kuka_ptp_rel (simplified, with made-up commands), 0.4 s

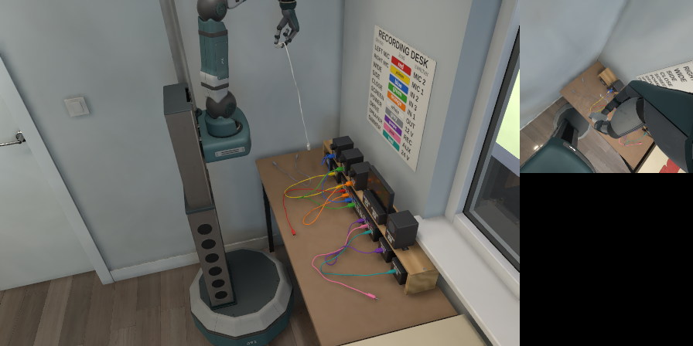R joints -31 -2 95 88 25, 347 208 681, -62 -8 -78, 78 8 -62, 6, tips 16 33 124, 15 63 126, 7 45 63. Torso joints 802. Base. Camera -11 -1329 1219, 11 79 -60, 97 -21 -9

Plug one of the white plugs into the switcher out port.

PTP_REL {A1 4.73, A2 1.51, A3 -5.10, A4 9.36, A5 -19.15}
GRIP(0.0)
SET_thumb({thumb_x 0.0, thumb_y -0.5, thumb_z 0.3})
SET_index({index_x 0.1, index_y 0.1, index_z -0.4})
